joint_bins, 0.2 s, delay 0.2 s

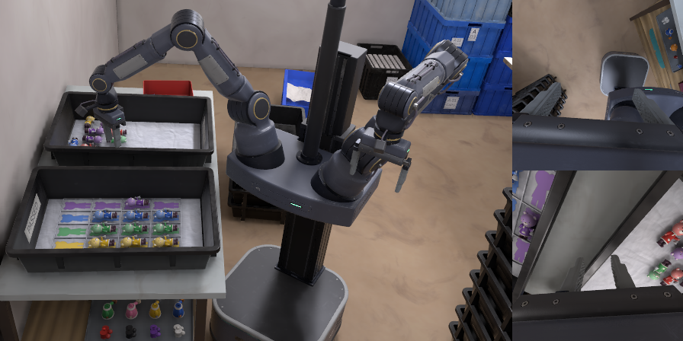R joints 15 28 -49 90 11 59 -47, 318 -552 148, -5 7 -100, -26 -97 -5, 40. L joints -17 -13 -11 103 -22 91 6, 301 301 375, 0 0 -100, 0 -100 0, 110. Torso joints 518. Base. Camera 1458 531 1184, -73 -35 -59, -50 86 9

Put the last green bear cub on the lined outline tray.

157 137 124 118 142 133 132 92 128 128 128 128 128 128 128 255 127 128 128 128
